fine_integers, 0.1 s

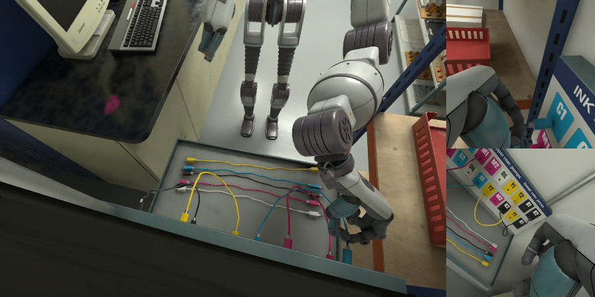R 517 -170 1133, 5 -31 -95, 99 -9 8, 17, tips 24 32 134, 25 84 135, 9 54 93. L 932 192 1004, 59 -7 -81, -5 -100 6, 0, tips 25 -49 134, 27 -66 137, 9 -56 78. Base. Camera 1015 -30 1539, -45 -14 -88, -15 99 -7
51748,-17041,113319,21303,19150,-2562,1653,2394,3228,13354,2539,8415,13535,876,5427,9257,93162,19153,100416,29217,-432,9512,0,2468,-4911,13449,2747,-6592,13664,880,-5586,7797,0,0,0

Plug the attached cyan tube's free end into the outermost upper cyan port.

51729,-17063,113298,21304,19150,-2561,1668,2411,3159,13378,2499,8482,13592,876,5398,9202,93360,19128,100316,29219,-433,9510,0,2577,-6325,12634,3052,-5281,12845,880,-5629,7768,14,-2,-3
